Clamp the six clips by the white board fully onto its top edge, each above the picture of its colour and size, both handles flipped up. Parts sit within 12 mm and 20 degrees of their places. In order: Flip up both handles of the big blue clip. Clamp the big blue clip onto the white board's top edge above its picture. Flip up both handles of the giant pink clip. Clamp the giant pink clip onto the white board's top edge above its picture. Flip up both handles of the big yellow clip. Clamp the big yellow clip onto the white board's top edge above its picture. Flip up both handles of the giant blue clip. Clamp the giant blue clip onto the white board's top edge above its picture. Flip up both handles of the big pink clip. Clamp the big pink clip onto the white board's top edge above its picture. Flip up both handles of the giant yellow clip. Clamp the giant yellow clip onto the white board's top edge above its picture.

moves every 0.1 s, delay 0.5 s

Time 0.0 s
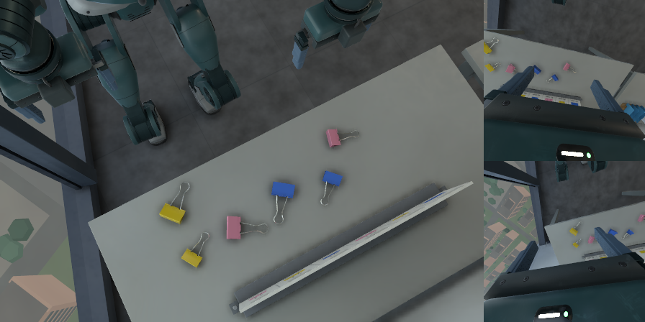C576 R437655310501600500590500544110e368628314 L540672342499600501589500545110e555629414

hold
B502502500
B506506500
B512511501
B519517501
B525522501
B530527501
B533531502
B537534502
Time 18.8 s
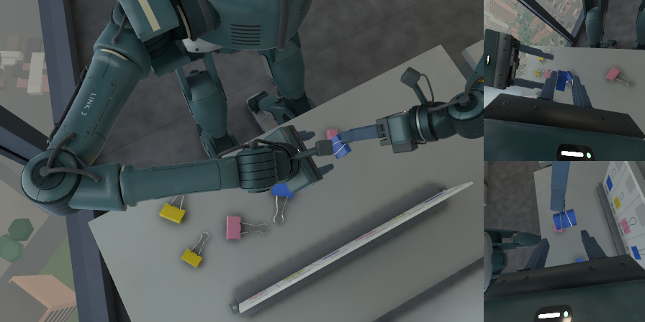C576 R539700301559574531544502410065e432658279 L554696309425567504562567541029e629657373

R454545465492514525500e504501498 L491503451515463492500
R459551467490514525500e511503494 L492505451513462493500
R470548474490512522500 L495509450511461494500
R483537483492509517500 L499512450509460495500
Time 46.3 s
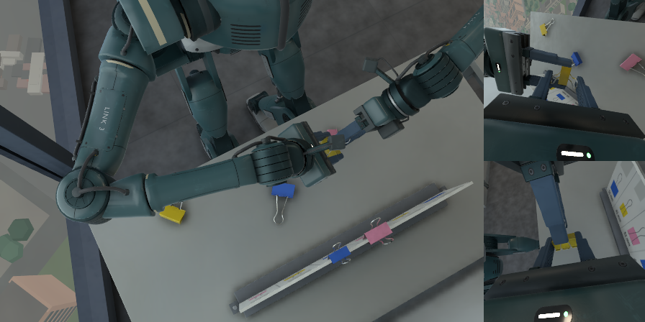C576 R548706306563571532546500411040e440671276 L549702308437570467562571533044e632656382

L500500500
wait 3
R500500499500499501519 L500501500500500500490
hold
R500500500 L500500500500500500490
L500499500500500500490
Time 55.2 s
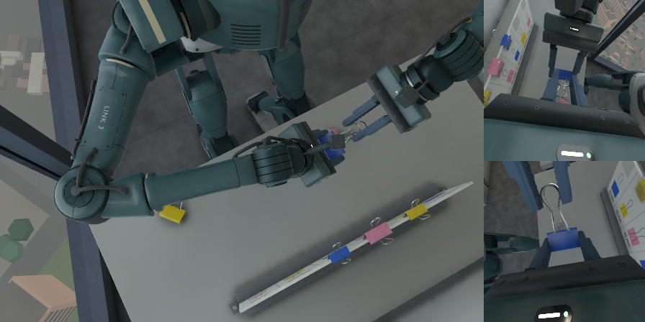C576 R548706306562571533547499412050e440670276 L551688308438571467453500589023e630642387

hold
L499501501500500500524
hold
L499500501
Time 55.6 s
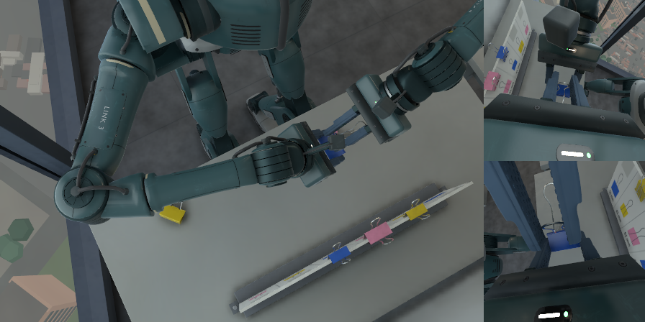C576 R548706306563571533547500412050e440670276 L543688304438571467453500588023e625637379

hold
hold
hold
L504498502498503499500
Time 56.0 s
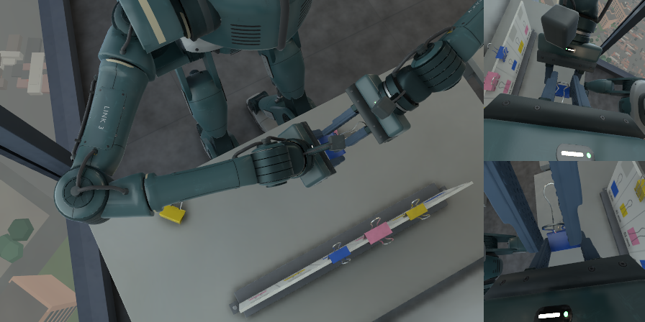C576 R548706306563571533546500411050e440670276 L543688304438571467453500588030e625637379

L510494505493508496500
L515493507484519492500
L514495508473531486500
L511498506465540481500e510519509
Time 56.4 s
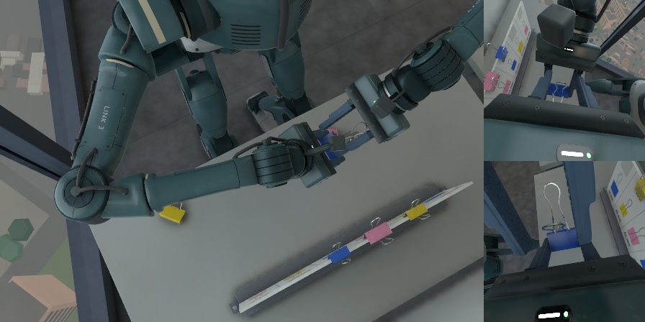C576 R548706306563571533546500411050e440670276 L543688304438571467453500588046e625637379

L507500504463542480500e507516505
L505502503464542480500e506517502
L505504503465541481500e505518501
L507508504470535484500e505516504
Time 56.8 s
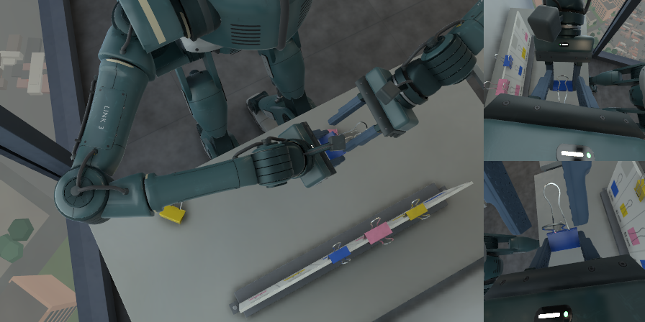C576 R548706306563571533546500411050e440670276 L547686307437571467472518594046e628640382

L510514505478525488500e506517508
L509519505487515493500e506515509
L505522503494507497500
L498523499
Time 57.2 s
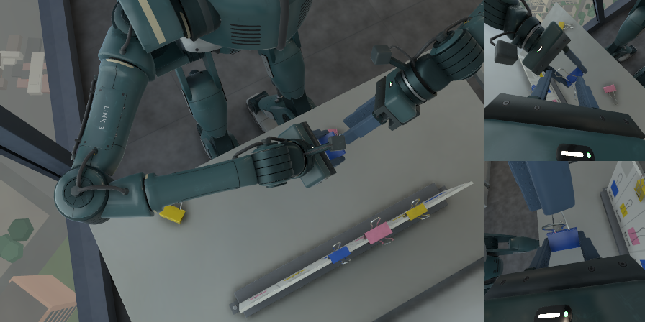C576 R548706306563571533546500411050e440670276 L550686308438571467536563569046e631648384

L490523494
L484523491
L481523490
L482521490
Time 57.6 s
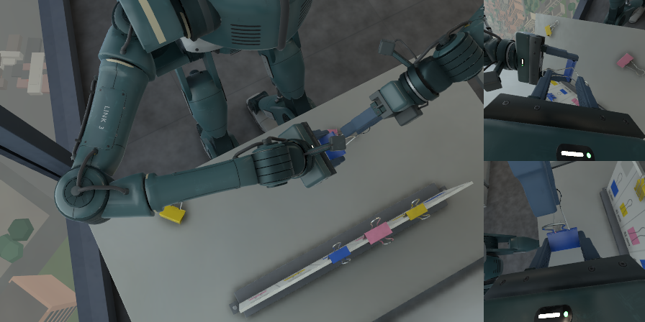C576 R548706306562571533546500411050e440670276 L554692310437571467562571533046e633655387

L484518492
L489512494
L495506498
L505495502
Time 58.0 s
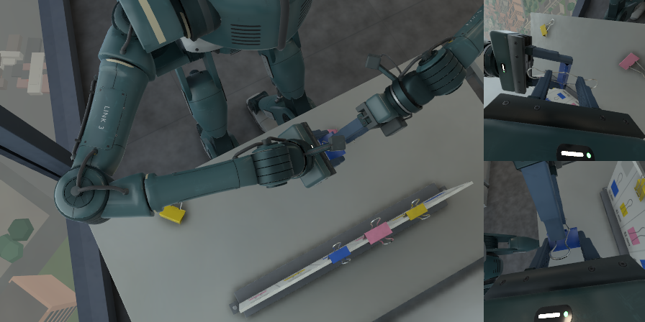C576 R548706305562571533546500411050e440670276 L549701308437571467563571533046e633658383

L516482509e506494519
L523473512e508492527
L524472513e508493529
R499501500503504502500 L519478510500500500508
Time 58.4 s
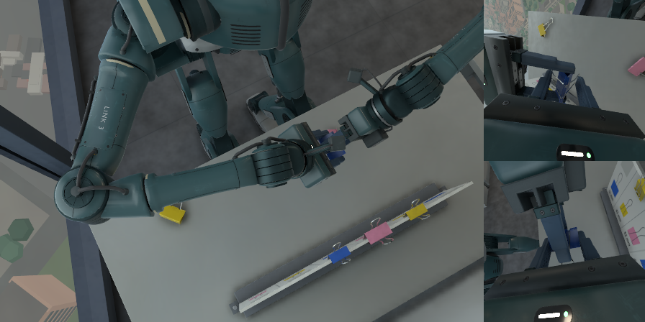C576 R548706306563571533546500411050e440670276 L544708305437571467563571533047e630660375

R499501500509510505500 L512486506
R500500500517520510500 L506493503500500500512
R500499500525529514500
R500499500531536517500 L500500500500500500505
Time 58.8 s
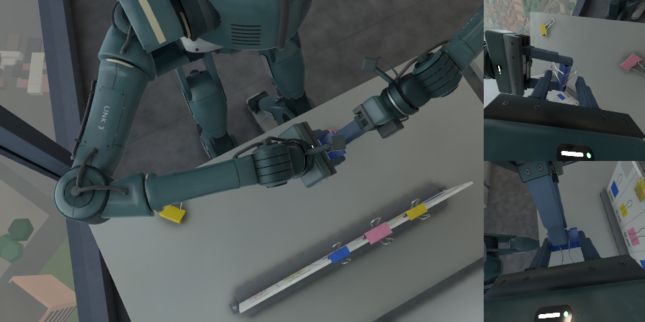C576 R548706306563571533547500411050e440670276 L550700309437571467563571533046e632658382

R500500500535540519500e500489500 Le500500500
R500500500537542520500 L500500500500500500506
R500500500538543521500
R500500500538543521500 L500500500500500500505
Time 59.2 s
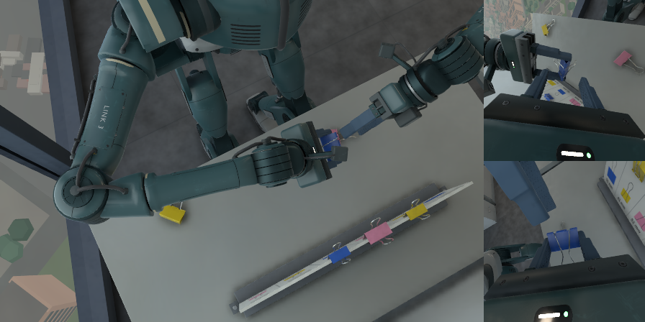C576 R548706306562571533527520406050e440669276 L555695311437571467563571533060e634657388

R500500500538543521500
R500500500537542521500 L500500500500500500506
R500500500537543521500
R500500500537543521500e500484501
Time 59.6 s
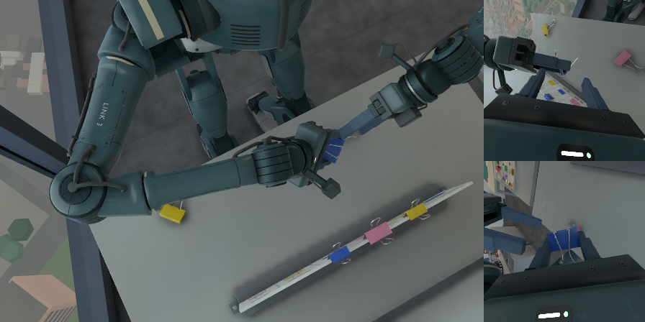C576 R548706306563571533465563431050e440665276 L555695311437571467563571533071e634657389

R500500500537542520500
R500500500537542520500 L495506498500500500495
R500500499536541520500 L487516493
R500500500528532516500 L484519492501500500497
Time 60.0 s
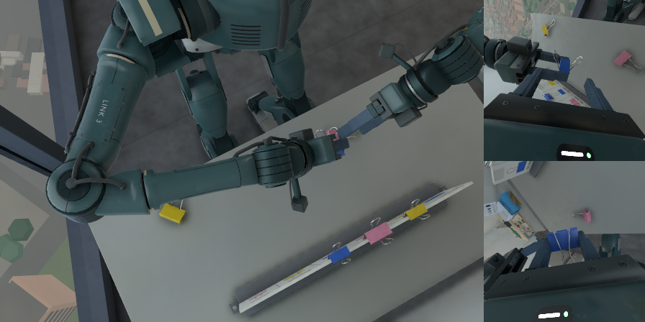C576 R548706306562571533424565505050e440661276 L555695311437571467563571533082e634657389

R500500500514516508500 L488514494
R500500500504505502500 L494506497500500500471
L498502499
R500500500
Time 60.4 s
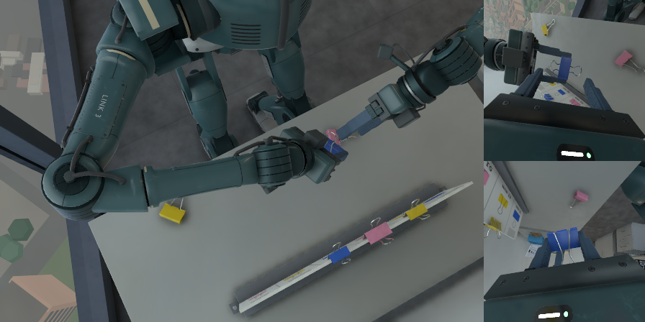C576 R548706306563571533437522574050e440656277 L554696310437571467563571533077e634657388

hold
hold
hold
hold
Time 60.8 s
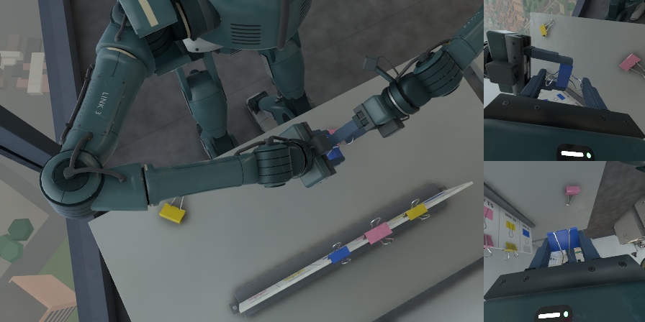C576 R548706306563571533454500589050e441652277 L549701308437571468563571533063e633658382

L500500500500500500490
hold
L500500500500500500490
L499501499500500500490
L499501499500500500493
hold
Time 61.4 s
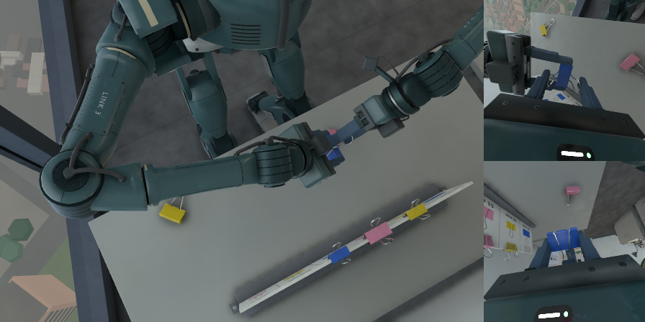C576 R548706306563571533454500589050e441653277 L549701308437571467563571533055e633658382

hold
R500499501500500500519 L499500500500500500490
hold
hold
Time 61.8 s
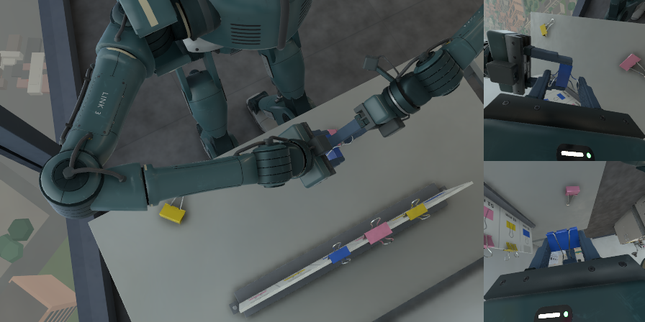C576 R548706306563571533454500589050e441653277 L549701308437571467562571533052e633658382

R501500500 L500501499500500500490
L500501499500500500490
L499501499500500500490
L499501500500500500490
L500500500500500500490
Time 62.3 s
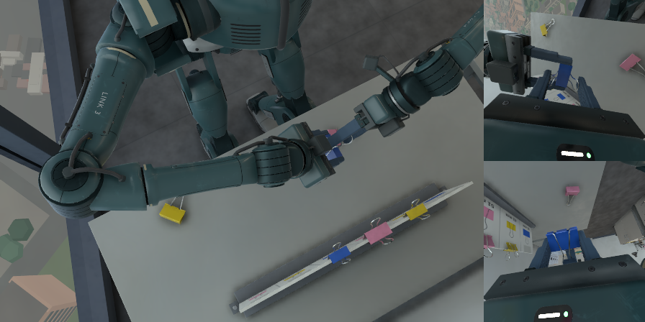C576 R548706306563571533454500589050e440652277 L549701308437570467562571533050e633658382

L500500500500500500490
L500500500500500500490
R495495498 L504495502
R486485493 L511487506
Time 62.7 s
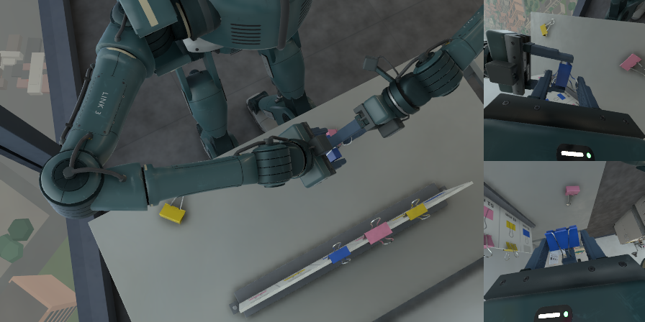C576 R548706306563571533454500589066e441652277 L549701308437570467562571533046e633658382

R484481493497497500497 L517483507502498499500
R489488498492492499500 L519486505507494498500
R499501506484482499500 L527489499514487497500
R507512513474471499500 L539491493521478496500
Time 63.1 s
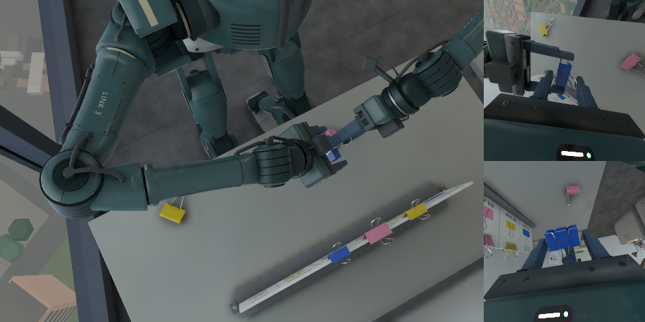C576 R548706306563571533454500589069e441652277 L549701308437570467562571533043e633658382

R512519517468463499500e540487495 L548492489525471494500e494477498
R513522517467459499497e545488497 L551495486524468493500e492475493
R512523516470457500495e546492498 L550498484522466492500
R512523515472456501500 L550500482520465491500
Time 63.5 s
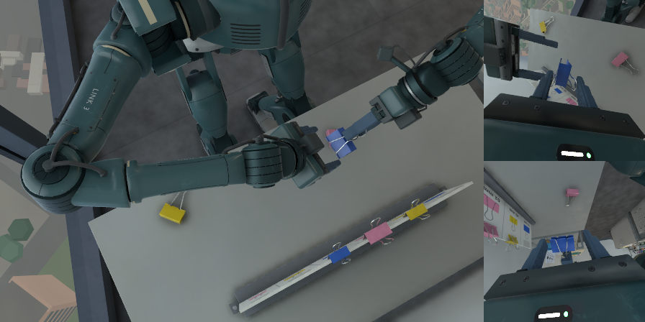C576 R543700304561573532447507585069e435651279 L556696310440574468561567541043e634656387

R512523514475455502500 L549502479518465490500
R512523514477453503500 L549505477516464490500
R511524513479452505500 L546509475513463489500
R510525513481452506500e547503511 L544512473511462487500e480488468
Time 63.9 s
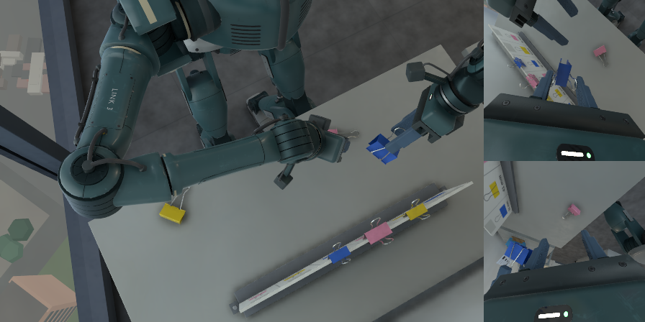C576 R548708311545586525413536535061e449647277 L576693305459588475540542582043e632648387

R509525512484451507497e545505513 L535513475508467488500e479490468
R508526510487450508500e543510514 L522511481505476490500e484496475
R507528509490449509500e540514515 L511508489502485494500e490499485
R505528507492449511500 L504505495
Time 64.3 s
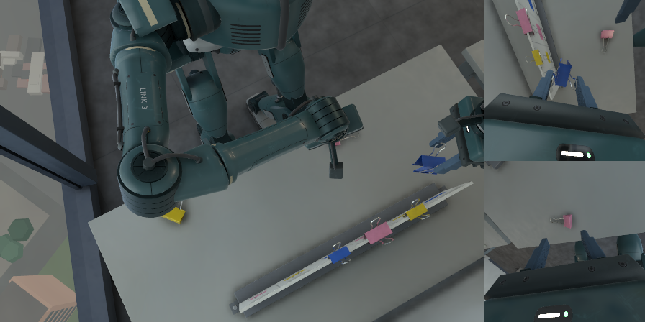C576 R553718317527595517413531461061e469647277 L596694297482597484495515599043e627641379

R503524505494456510500
R501517502497467508500
R500510500499480505500 L500500500
hold
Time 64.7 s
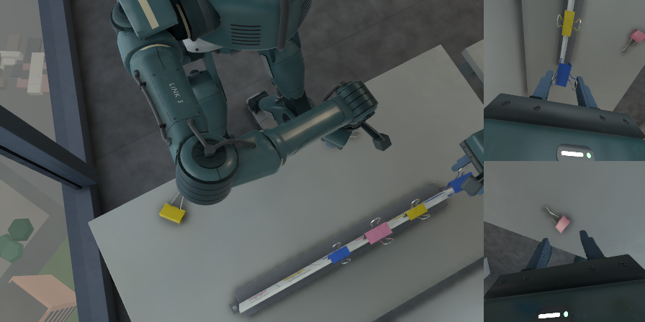C576 R557729322507600507460509409058e489650282 L609699288503600492456508590043e619637367

R500501500
hold
hold
R500510500500500500500 L498502499
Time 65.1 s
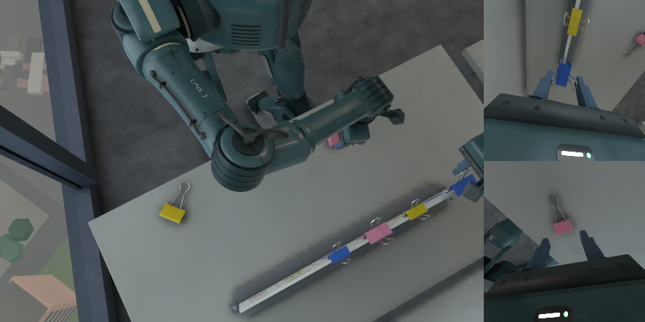C576 R558738323491600499515500401058e501656288 L609700287504600492454509588043e618637365

R501520501 L496503498
R500525502 L496504497
R501522501 L499504499
R500516500 L500506500
R500510500 L500510500
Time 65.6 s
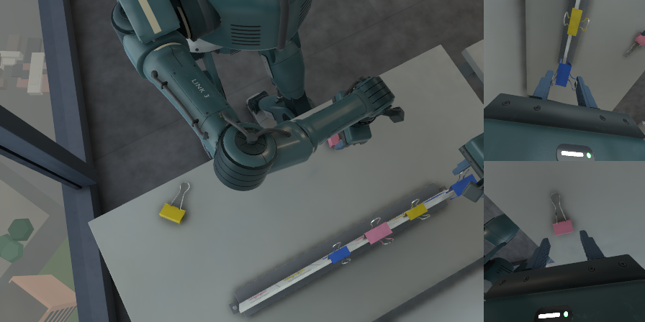C576 R558739323491600498519500402058e502657289 L609700287504600492454509588043e618637365

R500505500 L500516499
L501521499
L501520499
L501515499
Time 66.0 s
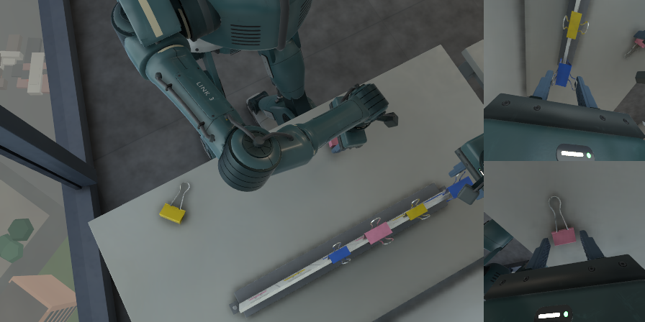C576 R558749324490600498519500402058e504662289 L608701286504600492454509588043e618638364

L501508499
R500501500500500500460 L501504499500500500522
R500501500500500500460
R500500500500500500460
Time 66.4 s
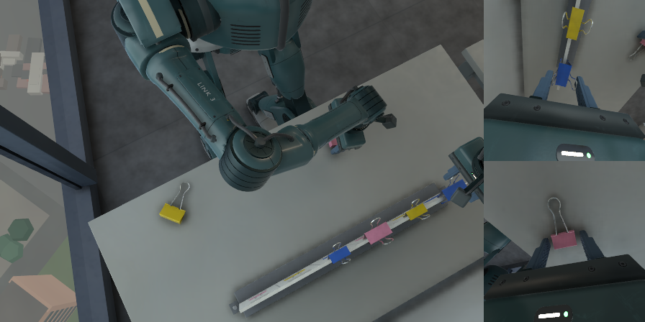C576 R558750324490600498519500402058e505664290 L609708286504600492454509588043e618641363

R500500501501500500460
R500500501501500500460
hold
R500499500500499499500 L500499500
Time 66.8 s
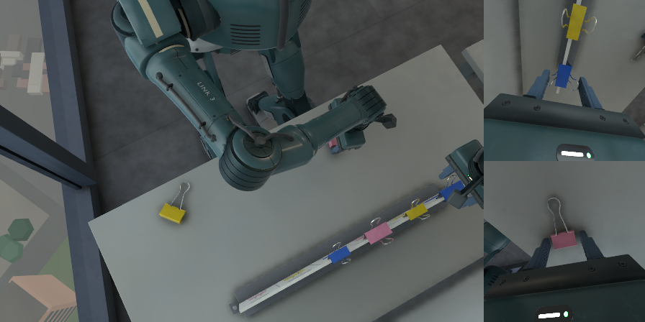C576 R558750323491600498518499402053e505664290 L609711286504600492454509588060e619642363

R500489499502498496500 L499492501
R499475497504497491500 L498485502
R495460491508494482500 L494481507499500503500
R492448486512491475500 L488480513498500507500
R488443480513490471500 L475477522495500513500
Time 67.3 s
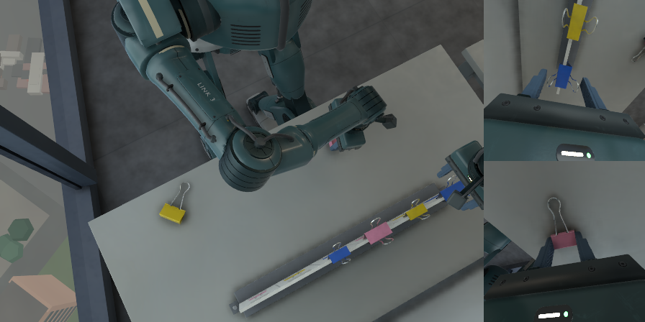C576 R558750324491600498519500402040e505664289 L609711286504600492454509588066e619642363

R486444477512490470500e409499479 L463472528493501518491e518495539
R484445473511491469500 L457472533492501521500e518499541
R484448472510491470500 L453475533492501522487e517505541
R488463478507493476500 L450480532492501522500e515510538
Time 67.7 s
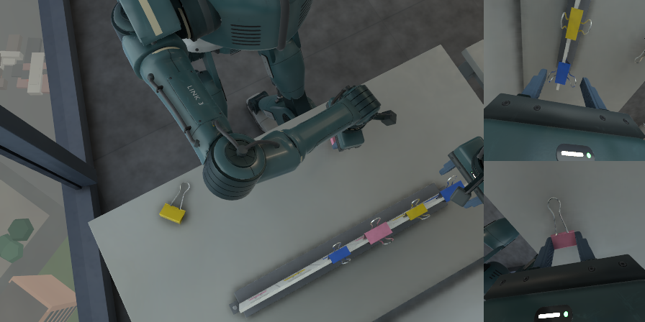C576 R557741322505600504524503403040e495659284 L608706287502600492454509588066e619640365

R495478485505496483500 L448483531492501522489
R500491493503498491500 L445488528492501522500
L446494523492501521495
L457501513494501517500
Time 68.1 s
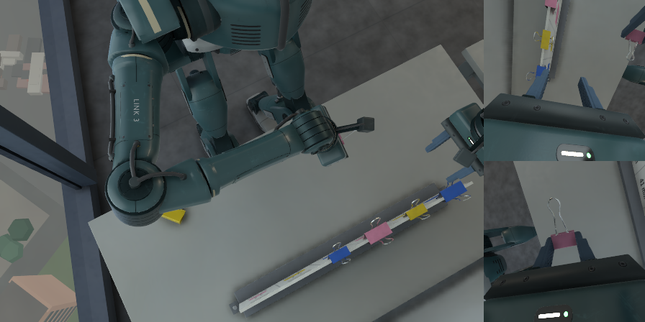C576 R551717313544587523539505408040e458658274 L594695298480596483453506588057e626639379

L473506504496501512500
L487506499498501507500
L495502499499500503500
hold
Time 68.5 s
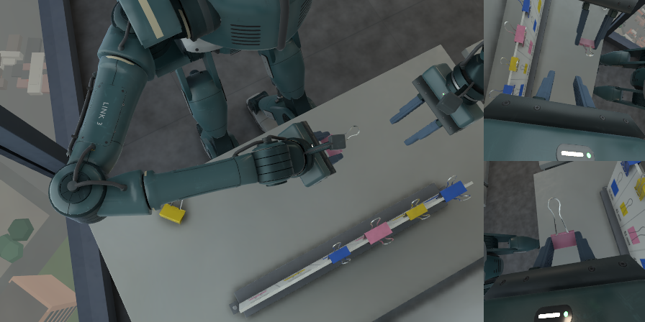C576 R548706306563571533546500411040e439665276 L573688310452583472453503588037e632644393

L500500500
L499502499
L491508494
L483513490e496494481
